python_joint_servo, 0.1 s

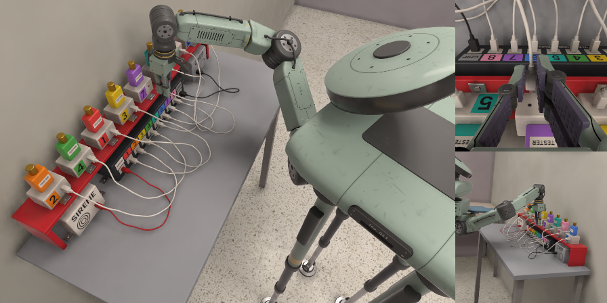R joints 34 117 -70 88 112 -101 37, 722 153 169, 15 6 -99, -41 91 0, 13. Torso joints 602. Base. Camera -11 538 894, 45 -40 -80, -67 -74 0
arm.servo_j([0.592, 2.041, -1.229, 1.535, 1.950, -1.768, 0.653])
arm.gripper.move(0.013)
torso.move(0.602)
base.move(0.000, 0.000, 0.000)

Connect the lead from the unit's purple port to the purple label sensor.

arm.servo_j([0.556, 2.038, -1.255, 1.480, 1.926, -1.760, 0.626])
arm.gripper.move(0.000)
